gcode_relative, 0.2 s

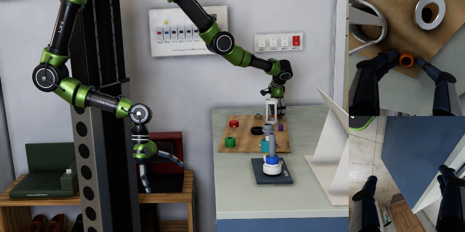R 296 -144 878, 47 28 -83, 42 76 50, 126, tips 0 -75 146, 12 74 147, -12 74 147. L 356 692 907, 0 0 -100, -77 64 0, 42, tips 0 30 146, 12 -29 147, -12 -29 146. Base. Camera 1230 -1355 1500, -57 78 -26, 82 57 -5

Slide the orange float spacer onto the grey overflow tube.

T2 G91 G1 X0.0 Y0.0 Z0.0 A0.0 B0.0 C0.0 S41.0
T2 M100 (thumb) 0.0 -2.6 0.0
T2 M100 (index) 0.0 2.5 0.0
T2 M100 (middle) 0.0 2.7 0.0
